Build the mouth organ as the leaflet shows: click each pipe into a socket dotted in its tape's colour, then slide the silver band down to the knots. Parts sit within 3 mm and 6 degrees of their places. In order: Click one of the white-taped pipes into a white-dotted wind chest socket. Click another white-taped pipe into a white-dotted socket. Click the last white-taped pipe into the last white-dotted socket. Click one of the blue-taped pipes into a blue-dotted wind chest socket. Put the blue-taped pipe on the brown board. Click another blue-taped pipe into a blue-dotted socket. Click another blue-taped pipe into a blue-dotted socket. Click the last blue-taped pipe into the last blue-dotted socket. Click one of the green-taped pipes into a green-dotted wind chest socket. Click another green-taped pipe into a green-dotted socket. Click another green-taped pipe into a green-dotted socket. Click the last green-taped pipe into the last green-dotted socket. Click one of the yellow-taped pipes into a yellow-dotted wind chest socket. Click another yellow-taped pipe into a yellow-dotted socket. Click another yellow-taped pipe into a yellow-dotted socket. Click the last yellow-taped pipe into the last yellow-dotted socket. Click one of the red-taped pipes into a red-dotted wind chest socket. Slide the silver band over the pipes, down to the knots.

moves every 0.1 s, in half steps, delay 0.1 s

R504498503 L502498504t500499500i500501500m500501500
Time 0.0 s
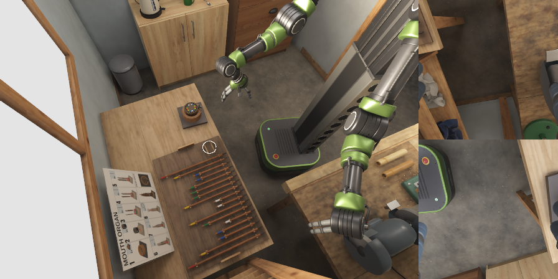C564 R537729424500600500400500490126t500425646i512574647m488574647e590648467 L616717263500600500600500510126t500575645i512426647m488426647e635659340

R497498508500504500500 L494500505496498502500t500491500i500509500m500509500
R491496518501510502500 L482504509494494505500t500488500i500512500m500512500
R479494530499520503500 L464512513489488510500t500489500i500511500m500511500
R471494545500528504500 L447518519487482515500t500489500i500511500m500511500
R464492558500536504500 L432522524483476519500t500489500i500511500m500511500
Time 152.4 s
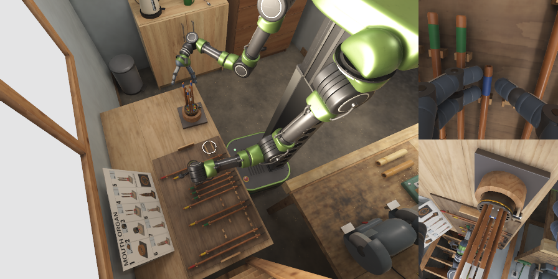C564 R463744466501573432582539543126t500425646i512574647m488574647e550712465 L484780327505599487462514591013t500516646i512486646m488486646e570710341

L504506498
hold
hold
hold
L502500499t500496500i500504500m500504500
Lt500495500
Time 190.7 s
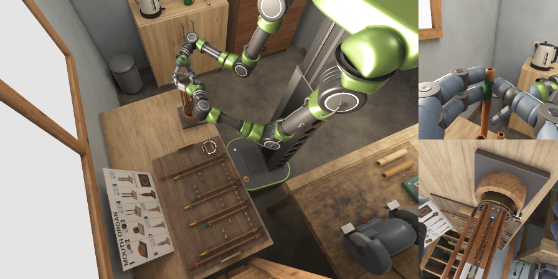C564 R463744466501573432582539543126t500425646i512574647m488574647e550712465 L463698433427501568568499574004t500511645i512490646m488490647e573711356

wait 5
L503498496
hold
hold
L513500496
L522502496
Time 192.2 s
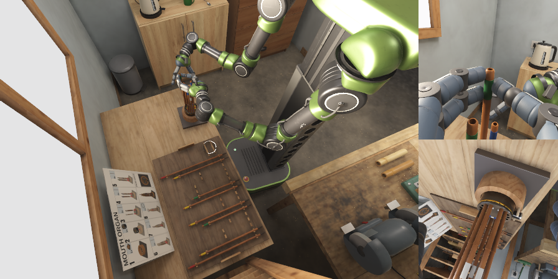C564 R463744466501573432582539543126t500425646i512574647m488574647e550712465 L466699432427501568568499573004t500511645i512490646m488490647e576712355

hold
hold
L496496497
L490492498
L484492499499500498500
L484492499
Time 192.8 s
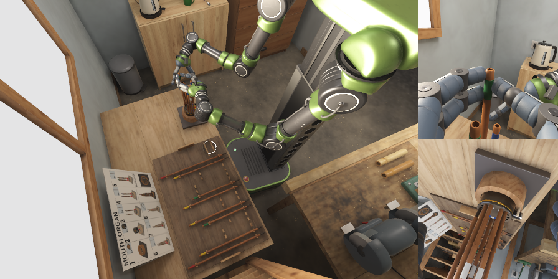C564 R463744466501573432582539543126t500425646i512574647m488574647e550712465 L464699432427501568568499573004t500511645i512490646m488490647e575711356

L488494499
hold
hold
hold
L513498500
L521500501
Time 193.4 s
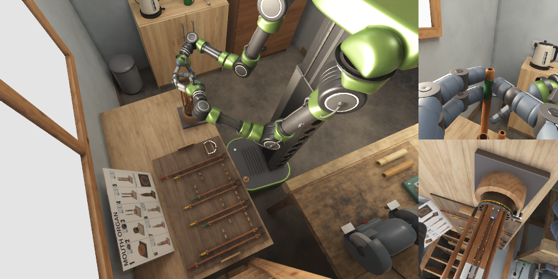C564 R463744466501573432582539543126t500425646i512574647m488574647e550712465 L462698432427502568568499573004t500511645i512490646m488490647e573711356

L521504501
L513506500
hold
hold
hold
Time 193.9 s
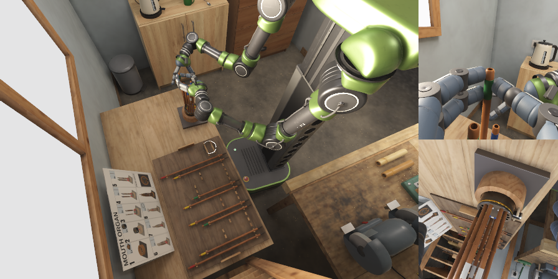C564 R463744466501573432582539543126t500425646i512574647m488574647e550712465 L465699433427502568568499573004t500511645i512490646m488490647e575711355

hold
L504500500
L506504499
L506506499
L504508498
hold
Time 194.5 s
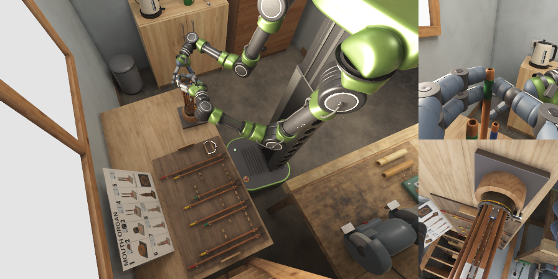C564 R463744466501573432582539543126t500425646i512574647m488574647e550712465 L465700433427502568568499573004t500511645i512490646m488490647e576711355

L502504499
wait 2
L504498498
hold
L504502498
L504512498
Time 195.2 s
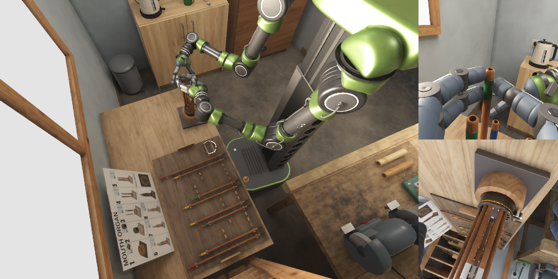C564 R463744466501573432582539543126t500425646i512574647m488574647e550712465 L465701433427502568568499573004t500511645i512490646m488490647e576711355

L504522500
L507526501498498501500
L507526501
L504520500
hold
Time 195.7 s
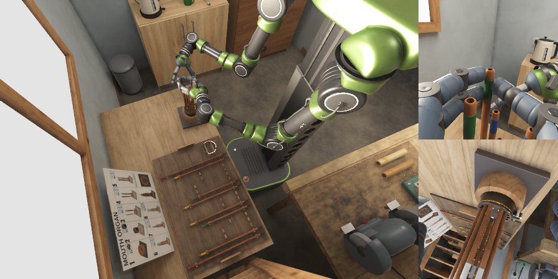C564 R463744466501573432582539543126t500425646i512574647m488574647e550712465 L466706433426503567567500574004t500511645i512490646m488490647e577712355

L502504499
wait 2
L504498498t500493497i500505498m500506498
Lt500497499i500502499m500502499
L504496498t500501500i500499500m500499500
L502492499t500502500i500498500m500498500
L501474502490502489500t500503500i500497500m500497500
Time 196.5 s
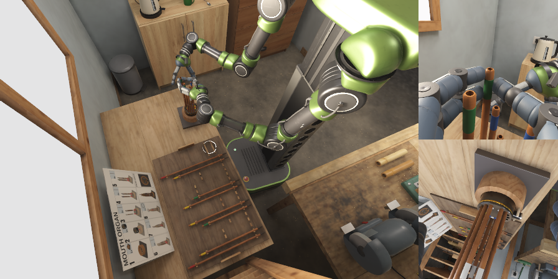C564 R463744466501573432582539543126t500425646i512574647m488574647e550712465 L466706433426503567567500574008t500513645i512488647m488489647e577712355

L499456503481502478500t500504500i500496500m500496500
L499440503472502469500t500504500i500496500m500495500
L499438503468500467500i500497500
L503444507467500465500i500498500
L509456514468498467500
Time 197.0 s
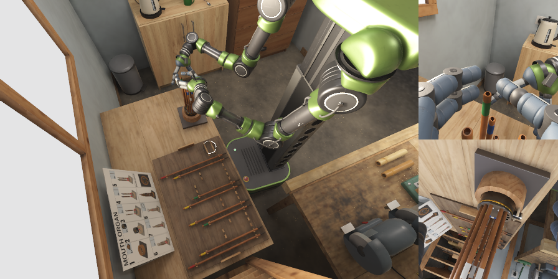C564 R463744466501573432582539543126t500425646i512574647m488574647e550712465 L465697434430528566568500573017t500517645i512484646m488483647e570710358

L516472519477498476500
L518486518
L515502513495500494500
L510510506
L505520502
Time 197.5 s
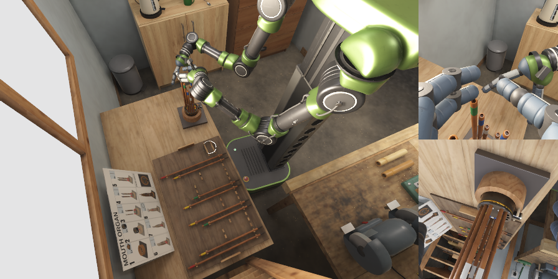C564 R463744466501573432582539543126t500425646i512574647m488574647e550712465 L468695438433542561568500574018t500518645i512483647m488483647e566708361

L504528498
L504530498
L504526498
L504526498m500499500
L502520499
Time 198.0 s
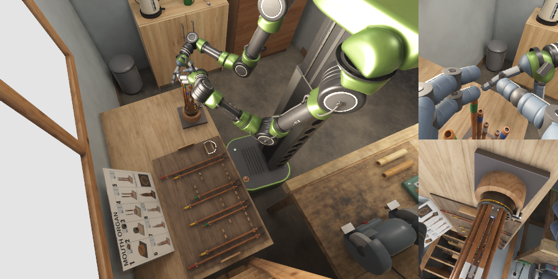C564 R463744466501573432582539543126t500425646i512574647m488574647e550712465 L468698438433541562568501573016t500518645i512483647m488485646e567708360

L500500500m500497501
L502480499
L502476499m500496502
hold
Lm500500501
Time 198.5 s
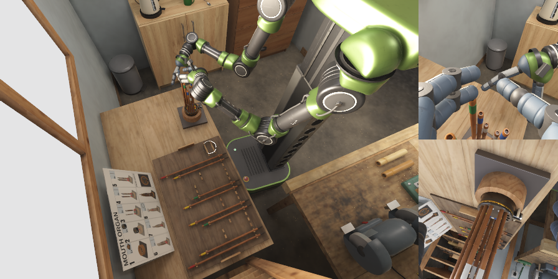C564 R462745466501573432582538543126t500425646i512574647m488574647e550712465 L468696438433542561568500573018t500518645i512483647m488482647e566708361

L505492497m500501500
hold
hold
L507492488499498498500t500499500i500501500m500503499
L516488474500496496500t500495498i500505498m500506498
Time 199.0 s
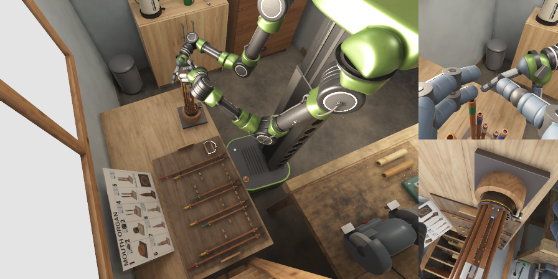C564 R463744466501573432582539543126t500425646i512574647m488574647e550712465 L468695437433542561568500573017t500518645i512483647m488483647e566708361

L523490451497490490500t500499500i500502500m500502499
L529500431495486485500t500494498i500505498m500505498
L529516408494480478500t500500501i500500501m500501500
L528532389491474473500t500495498i500504499m500505499
L525544377492472470500t500501501i500500501m500499501
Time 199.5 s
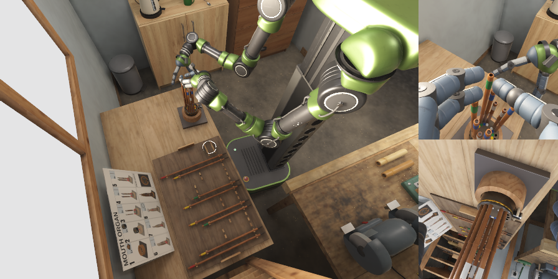C564 R463744466501573432582539543126t500425646i512574647m488574647e550712465 L473696423433552553560495580008t500513644i512487646m488488645e572710357

L522552371490472471500t500503502i500498501m500497502
L519558371490472471500t500504502m500496501
L518562373490472471500
L517566374490472471500m500499500
L517568374490472471500
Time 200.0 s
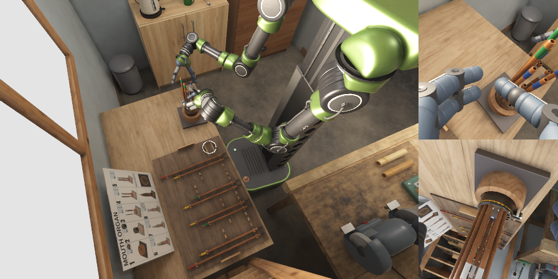C564 R463744466501573432582539543126t500425646i512574647m488574647e550712465 L476708397436568536541490591013t500516646i512486647m488485646e580712351

L515570375490472471500
L513572376491472473500
L511574377491474473500
L511574377491474473500
L511576377490474471500
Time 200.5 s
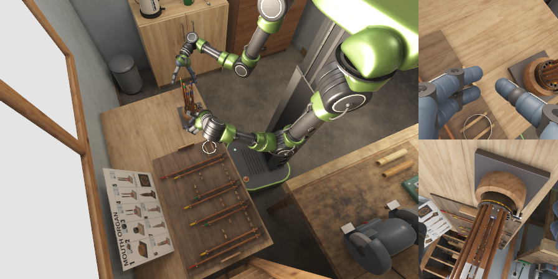C564 R463744466501573432582539543126t500425646i512574647m488574647e550712465 L478722374444580522524490597014t500516646i512486647m488485646e584713348

L511576377490472471500
L509576378490472471500
L508578378490472471500
L508580380490474471500
L507580381490474471500
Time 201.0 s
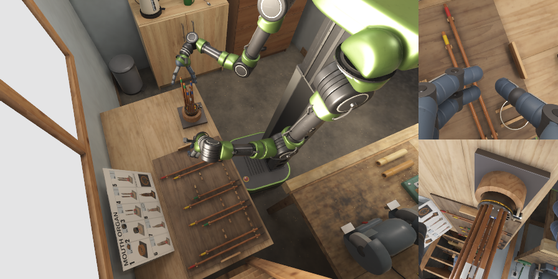C564 R463744466501573432582539543126t500425646i512574647m488574647e550712465 L479740346460592507502493600014t500516646i512486647m488485646e582713345

L508582383490472471500
L508582383490472471500
L506584384490472471500
L507584386490472471500
L504586389490470469500
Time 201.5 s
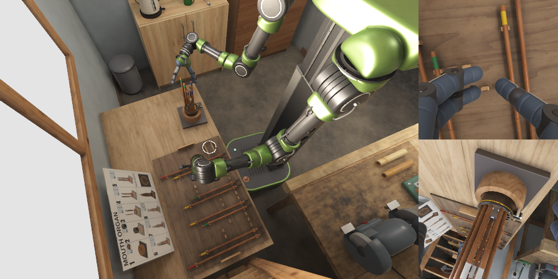C564 R463744466501573432582539543126t500425646i512574647m488574647e550712465 L480757322480598495482501598014t500516646i512486647m488485646e575711340

L505584395490470469500
L504578411488472470500
L503566429490476474500
L501550453492480479500
L502534472495484485500
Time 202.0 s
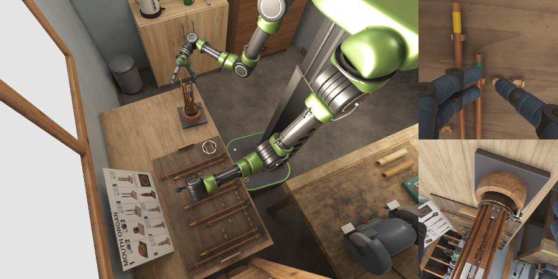C564 R463744465501573432582539543126t500425646i512574647m488574647e550712465 L481772305501599487465513593014t500516646i512486647m488485646e564707333

L503518488496490491500
hold
L502502499
hold
hold
hold
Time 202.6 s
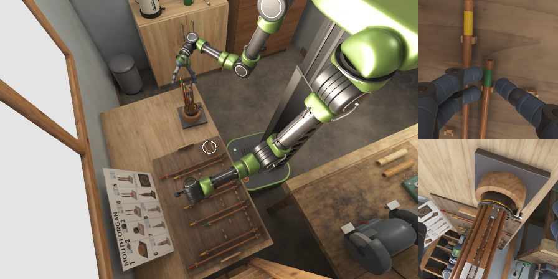C564 R463744465501573432582539543126t500425646i512574647m488574647e550712465 L481775303506599485462516591014t500516646i512486647m488485646e562706332

hold
hold
L501500502
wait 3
L502508499499500498500
L504516498
L505526496
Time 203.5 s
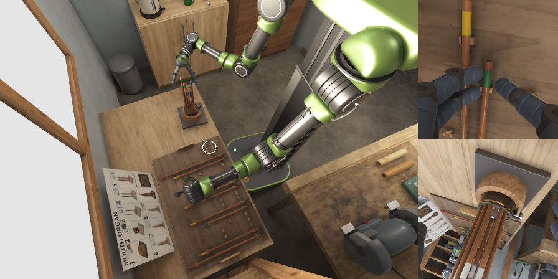C564 R463744465501573432582539543126t500425646i512574647m488574647e550712465 L481776303506599485462516591014t500516646i512486647m488485646e562706332

L505528496497500499500
L505524496
L503518496
hold
hold
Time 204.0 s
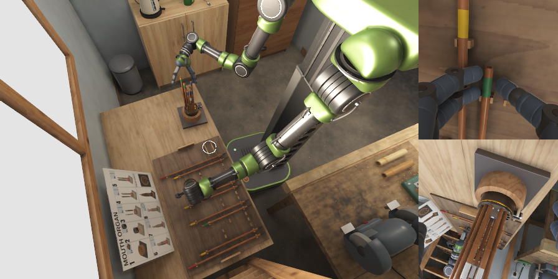C564 R463744465501573432582539543126t500425646i512574647m488574647e550712465 L481781303507598484462518591014t500516646i512486647m488485646e561705332

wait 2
L502500499t500496500i500504500m500504500
Lt500495500i500505500m500505500
Lt500495500i500505500m500505500
Lt500495500i500505500m500505500
L503492501t500498499i500502499m500501499
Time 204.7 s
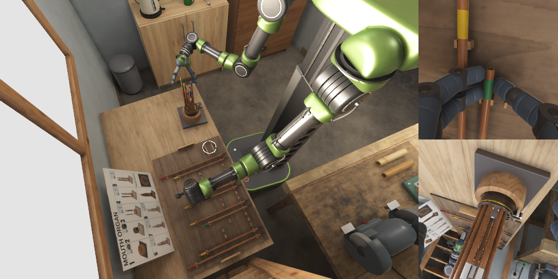C564 R463744465501573432582539543126t500425646i512574647m488574647e550712465 L481781302507598484462518591007t500512646i512489647m488489647e561705332

L503482501t500493497i500506498m500505498
L503470501t500488494i500510496m500509496
L503462501t500485492i500512494m500512495
L502468499
L502480499i500512495m500512495
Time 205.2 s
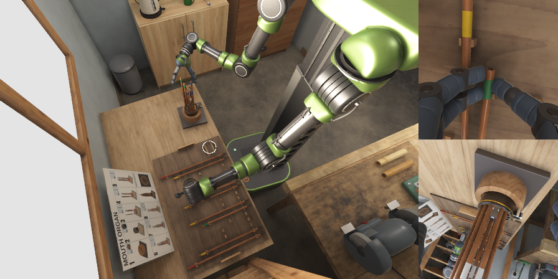C564 R463744465501573432582539543126t500425646i512574647m488574647e550712465 L481777303507598484462518591004t500510645i512490647m488489647e562706332

Lt500486494
hold
hold
hold
L502478504503504505500
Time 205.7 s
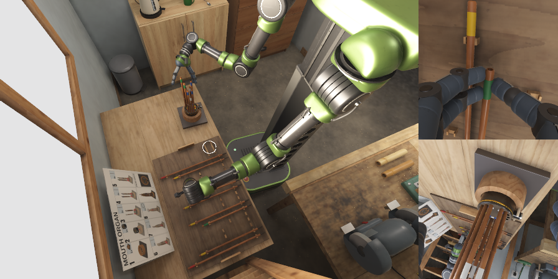C564 R463744465501573432582539543126t500425646i512574647m488574647e550712465 L481775302507598484462518591004t500511645i512490647m488490647e562706332

L503454510502506513500
L502424523504512522500
L501402539503514530500
L501388557505516533500
L501386571505518533500
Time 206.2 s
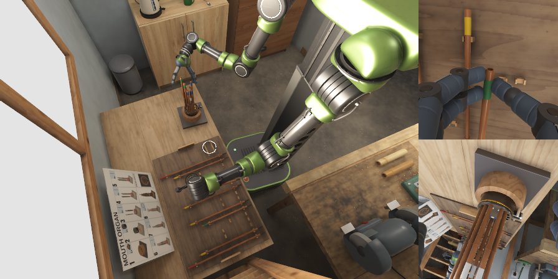C564 R463744465501573432582539543126t500425646i512574647m488574647e550712465 L481761308491599486467510594004t500510645i512490647m488490647e570709336

L502388581506518535500
L503394589506518535500
L504398596506518535500
L507402601505518533500
L510406604505518533500
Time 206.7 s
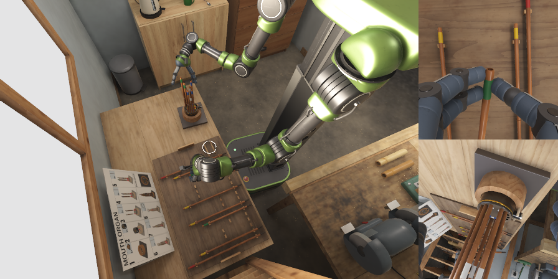C564 R463744465501573432582539543126t500425646i512574647m488574647e550712465 L481739326466594492478500597004t500510645i512490647m488490647e581712343

L512410607506518535500
L514416611506518535500
L515418613506518535500
L516422615506518535500
L516426615506518535500
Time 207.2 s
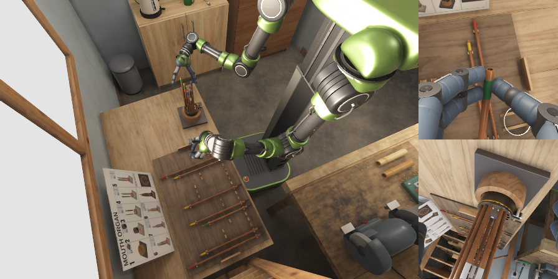C564 R463744466501573432582539543126t500425646i512574647m488574647e550712465 L482723346446584499489494599004t500510645i512490647m488490647e589714347

L517430616507518537500
L517434618505520538500
L518438620505520538500
L519442622505520538500
L517448623508520539500
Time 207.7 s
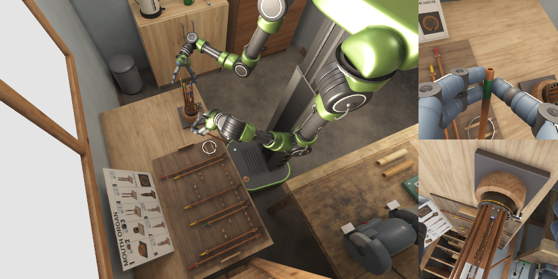C564 R463744466501573432582539543126t500425646i512574647m488574647e550712465 L485708373426566511506490599004t500510645i512490647m488490647e601714349

L516452624508520539500
L514458624506520539500
L512464625506520539500
L508470625506522539500
L506476626507522541500
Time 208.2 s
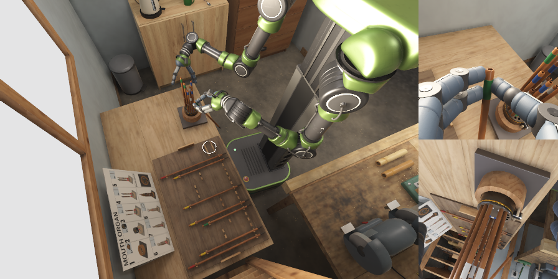C564 R463744466501573432582539543126t500425646i512574647m488574647e550712465 L487700399414544524522490597004t500510645i512490647m488490647e606713346

L501482626507522541500
L497490626507522541500
L491496622507522541500t500487494i500513494m500513494
L484502619506522539500
L482506604504518536500
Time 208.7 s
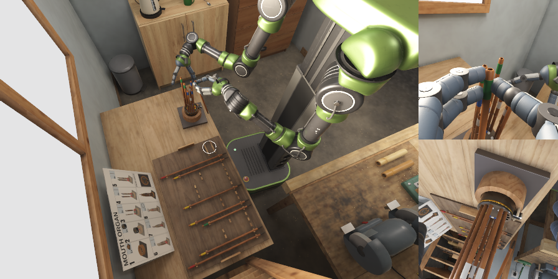C564 R463744466501573432582539543126t500425646i512574647m488574647e550712465 L486697425409517539538494592004t500511645i512490646m488490646e601714346

L482508587504516531500
L485508565502512523500
L490506547502508517500
L493502528
hold
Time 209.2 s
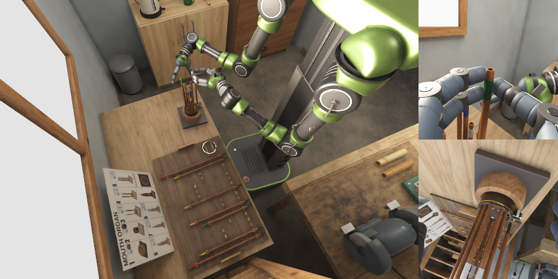C564 R463744466501573432582539543126t500425646i512574647m488574647e550712465 L483698439411502546546499589004t500511645i512490646m488490646e595714350

L502500504501502502500
hold
hold
hold
hold
hold
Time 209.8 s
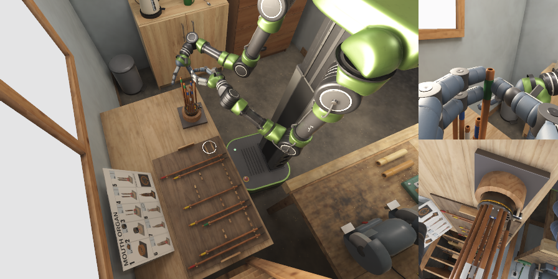C564 R463744466501573432582539543126t500425646i512574647m488574647e550712465 L483698439411501546546499589004t500511645i512490646m488490646e594714350

hold
L504498498
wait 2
L496500495
L490502494
L490504494
L494506496
L498506496
hold
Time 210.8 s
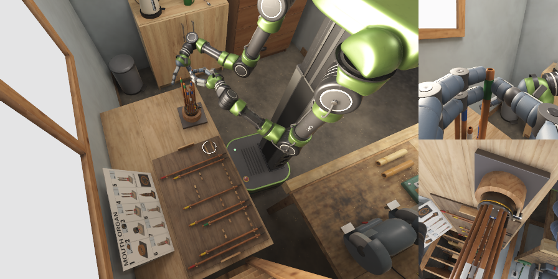C564 R463744466501573432582539543126t500425646i512574647m488574647e550712465 L481699439411501546546499589004t500511645i512490646m488490646e593714351

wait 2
L504500498
L504502498
L504506498
L504508498
hold
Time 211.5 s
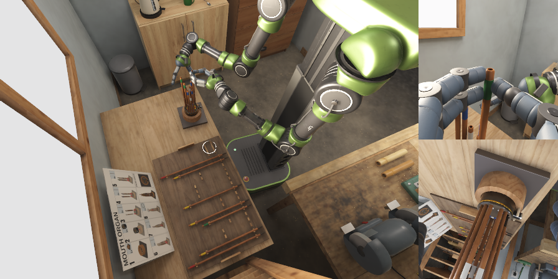C564 R463744466501573432582539543126t500425646i512574647m488574647e550712465 L481700438411501546546499589004t500511645i512490646m488490646e594714350

hold
hold
L502500499
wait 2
L501508497
L501516497
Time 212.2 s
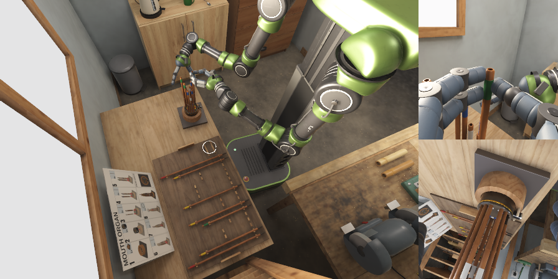C564 R463744466501573432582539543126t500425646i512574647m488574647e550712465 L481701438411501546546499589004t500511645i512490646m488490646e594714350

L499526498
L499528498501500497500
L499524498t500487495
L499516498
hold
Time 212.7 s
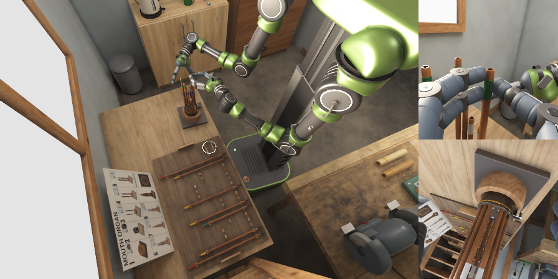C564 R463744466501573432582539543126t500425646i512574647m488574647e550712465 L480706438411502546546499589004t500511645i512491646m488490646e594714350

hold
hold
Lt500490496i500509496m500509496
L504498498t500497499i500503499m500503499
L502496499t500501500i500499500m500499500
L502492499499500498500t500502500i500498500m500498500
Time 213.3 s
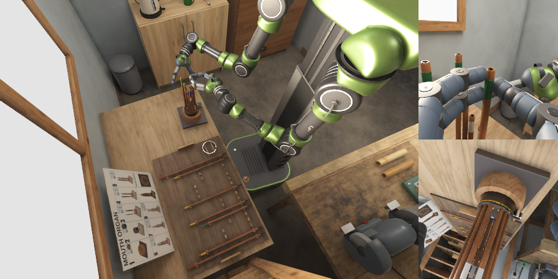C564 R463744466501573432582539543126t500425646i512574647m488574647e550712465 L480706438411502546546499589005t500512646i512490646m488490646e594714350

L501474502492502488500t500503500i500497500m500497500
L501456502486502476500t500504500i500496500m500496500
L498440501481500465500t500504500i500495500m500495500
L496438502477498458500
L499444507476498456500i500497500
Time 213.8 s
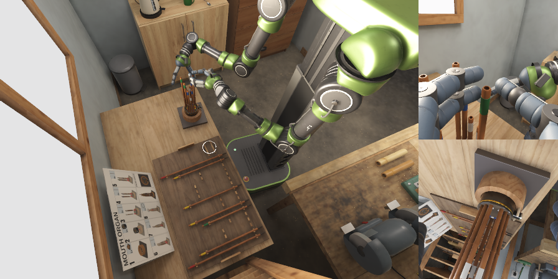C564 R463744466501573432582539543126t500425646i512574647m488574647e550712465 L480700439413517547548499588015t500517646i512485646m488485646e589714354

L503456512477498458500
L510474515483498470500
L512488516
L512502512
L510510506
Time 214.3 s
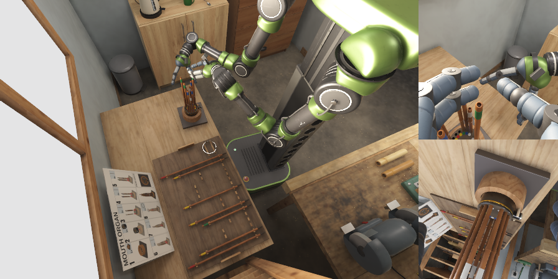C564 R463745466501573432582539543126t500425646i512574647m488574647e550712465 L480694442419541542546500589018t500518646i512483646m488483646e580712360

L505520502
L504528498
L502528499
L504526498
L504524498499500498500
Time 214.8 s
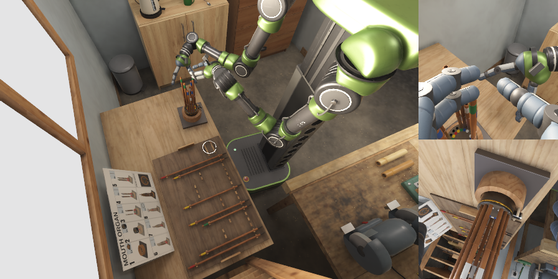C564 R463744466501573432582539543126t500425646i512574647m488574647e550712465 L481697443419541542546500589017t500518646i512483646m488485645e582712359

L502520499m500497502
L502500499
L502480499m500496503
L502476499m500495503
hold
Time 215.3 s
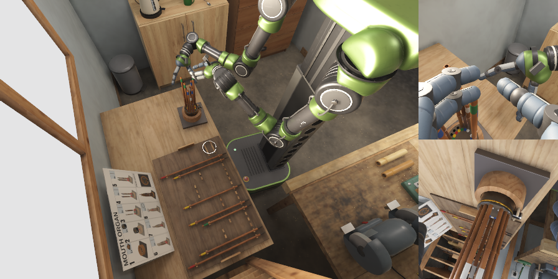C564 R463745466501573432582539543126t500425646i512574647m488574647e549712465 L481697443420542542546501589018t500518646i512483646m488483647e581712360

Lm500499500
L505492497m500501499
Lm500502499
hold
L507494497t500497499i500501500m500503499
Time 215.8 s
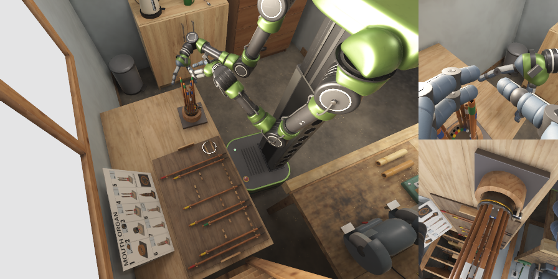C564 R463744466501573432582539543126t500425646i512574647m488574647e550712465 L481695443420542542546500589018t500518646i512483646m488483647e580712360

L518484491t500493497i500505498m500506498
L529474477499500498500t500497499i500502499m500502499
L539468457496498495500t500493498i500505499m500505499
L532476429491494491500t500490496i500508497m500508497
L515492399487488486500t500503501i500499501m500499501
